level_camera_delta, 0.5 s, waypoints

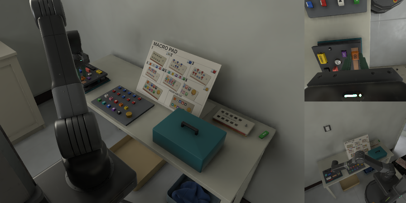R -406 668 1079, 0 100 0, -67 0 -75, 23. Base. Camera 759, -1 62 78, 100 1 0

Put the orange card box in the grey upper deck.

R502503499500500500477 B500500500
